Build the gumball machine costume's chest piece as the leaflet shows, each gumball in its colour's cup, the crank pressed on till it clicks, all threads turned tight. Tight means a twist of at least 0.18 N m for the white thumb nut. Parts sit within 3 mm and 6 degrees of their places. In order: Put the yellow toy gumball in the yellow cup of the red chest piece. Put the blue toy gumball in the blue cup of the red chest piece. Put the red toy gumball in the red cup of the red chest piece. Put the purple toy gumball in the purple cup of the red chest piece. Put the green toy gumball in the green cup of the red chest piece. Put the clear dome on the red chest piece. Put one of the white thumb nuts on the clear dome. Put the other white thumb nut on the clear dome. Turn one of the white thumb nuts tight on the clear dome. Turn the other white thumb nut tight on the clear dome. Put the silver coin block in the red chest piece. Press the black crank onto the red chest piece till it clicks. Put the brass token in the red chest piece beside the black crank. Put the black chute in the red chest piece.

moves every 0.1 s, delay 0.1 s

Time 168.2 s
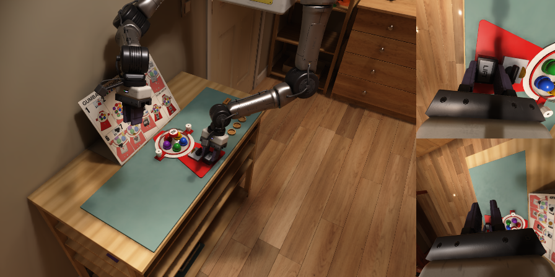C543 R450656432490592462418514556020e438624530 L507737473479594472419499559036e592669505

L500505500
L500505500
L500504500
L500503500
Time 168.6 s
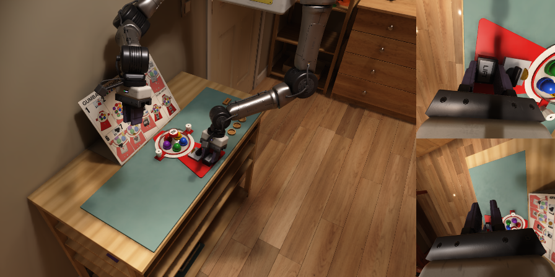C543 R450656432490592462418514556020e438624530 L507739473479594472419499559036e592669506

L500502500
hold
hold
L500500500500500500510
L500500500500500500508
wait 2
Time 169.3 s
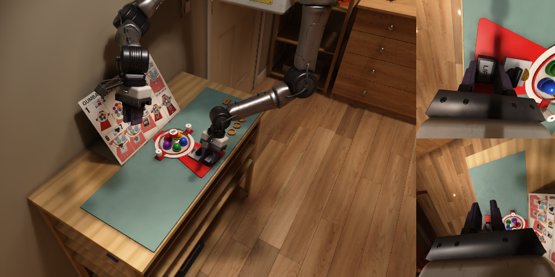C543 R450656432490592462418514556020e438624530 L507740473479594473419499559038e591669506

hold
hold
hold
hold
L501495502
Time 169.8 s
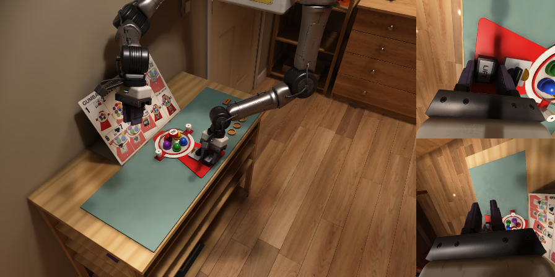C543 R450656432490592462418514556020e438624530 L507740473479594472419499559044e591669506

L504487504
L509475506501500500500
L515466507502501501500
L523459507503501502500
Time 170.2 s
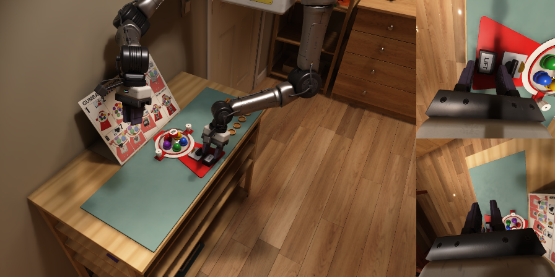C543 R450656432490592462418514556020e438624530 L510730475478594474420498560044e598669506

L529457507503501502500e540495495
L531457508504500502500
L529460508504500502500
L523470506503501502500
